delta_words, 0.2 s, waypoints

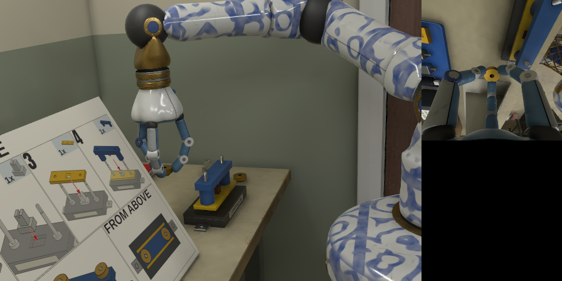R -108 296 847, 1 100 -1, 77 -2 -64, 24, tips 0 -20 145, 18 10 146, -16 10 145. Base. Camera 408, -2 29 96, 100 7 0

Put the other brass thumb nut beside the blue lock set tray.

R left 38 down 24 tipaway 1 cw 23 close 15t500515493i480488488m518491490 B500500500
